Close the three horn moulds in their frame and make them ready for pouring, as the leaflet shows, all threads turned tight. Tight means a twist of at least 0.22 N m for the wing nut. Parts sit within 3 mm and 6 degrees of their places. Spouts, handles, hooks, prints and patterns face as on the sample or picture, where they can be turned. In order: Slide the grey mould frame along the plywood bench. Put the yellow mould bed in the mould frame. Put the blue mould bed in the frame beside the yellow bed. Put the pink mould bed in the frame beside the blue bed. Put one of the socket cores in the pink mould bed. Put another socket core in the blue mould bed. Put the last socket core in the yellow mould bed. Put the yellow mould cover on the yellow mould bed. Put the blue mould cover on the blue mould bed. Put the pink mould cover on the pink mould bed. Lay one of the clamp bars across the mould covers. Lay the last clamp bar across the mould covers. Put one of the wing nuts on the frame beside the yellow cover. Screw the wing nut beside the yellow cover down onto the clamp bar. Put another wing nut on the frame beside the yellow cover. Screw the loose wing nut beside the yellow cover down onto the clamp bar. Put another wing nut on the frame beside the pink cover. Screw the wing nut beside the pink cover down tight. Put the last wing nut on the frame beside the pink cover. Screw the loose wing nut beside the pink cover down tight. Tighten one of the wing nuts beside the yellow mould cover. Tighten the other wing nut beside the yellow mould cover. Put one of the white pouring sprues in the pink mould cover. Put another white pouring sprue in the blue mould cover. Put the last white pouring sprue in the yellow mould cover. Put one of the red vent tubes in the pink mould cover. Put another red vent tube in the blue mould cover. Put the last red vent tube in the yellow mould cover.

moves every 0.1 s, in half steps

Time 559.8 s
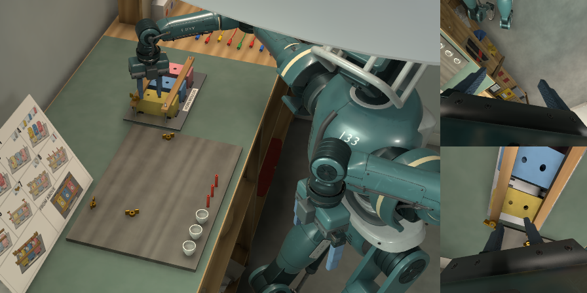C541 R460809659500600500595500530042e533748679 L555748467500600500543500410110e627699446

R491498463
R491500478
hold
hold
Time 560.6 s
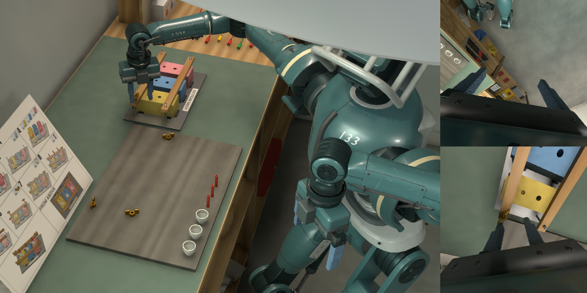C541 R453809656501600499595500530042e527750675 L555748467500600500543500410110e627699446

R474500533
R482500547
R497500547
R511500537
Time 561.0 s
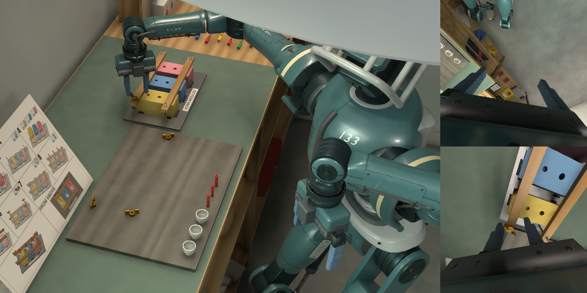C541 R451809664500600499595500530043e525750674 L555748467500600500543500410110e627699446

R523500525
R531500515
R535502501
R534502486
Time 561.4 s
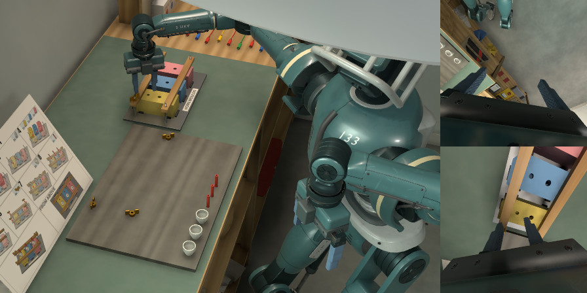C541 R457809666500600500595500530042e531749677 L555748467500600500543500410110e627699446

R528500467
R518500453
R506500451
R490500461
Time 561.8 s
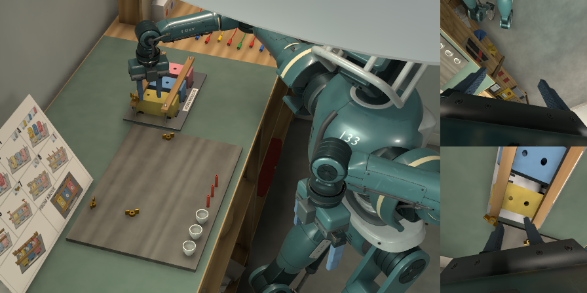C541 R460809657500600500595500530042e533748678 L555748467500600500543500410110e627699446

R475500473
R467500485
R465500499
R468500514
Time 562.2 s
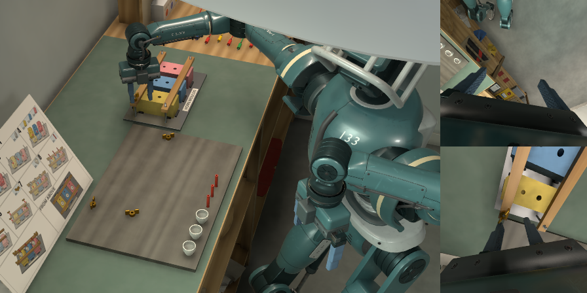C541 R453809655500600499595500530042e527750675 L555748467500600500543500410110e627699446

R474500533
R482500547
R495500547
R510500539
